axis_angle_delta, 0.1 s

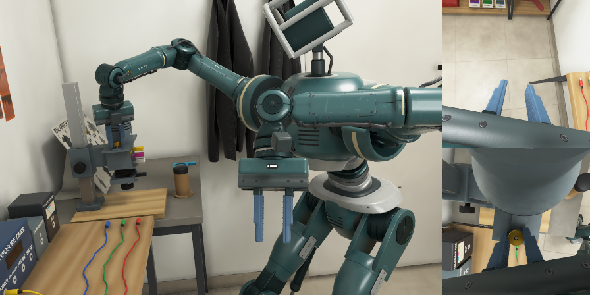R 481 -394 251, -4 -25 -97, -99 17 0, 24. L 497 354 239, 36 35 -87, 70 -71 0, 32. Base. Camera 884 834 562, -51 -81 -27, -83 55 -7

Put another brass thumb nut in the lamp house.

right rotation: 0.80 -0.56 0.20 0.1; gripper: 4.1
left position: 0.0 0.0 0.0; rotation: 0.59 -0.68 0.44 0.1
base: 0.0 0.0 0.0
